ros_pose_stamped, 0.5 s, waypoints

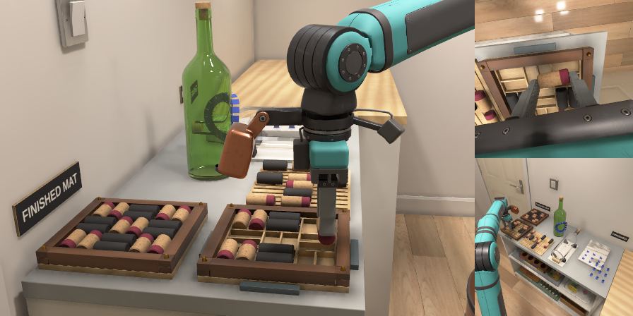R 511 701 76, 0 0 -100, -31 95 0, 49. Camera 338 1398 405, 38 -87 -32, -92 -39 -3
pose: {position: {x: 0.5109, y: 0.7010, z: 0.0758}, orientation: {x: 0.159, y: -0.987, z: 0.002, w: 0.002}}
gripper: {position: 0.0490}

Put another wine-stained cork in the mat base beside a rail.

pose: {position: {x: 0.5055, y: 0.7239, z: 0.0757}, orientation: {x: 0.107, y: -0.994, z: -0.001, w: 0.000}}
gripper: {position: 0.0391}
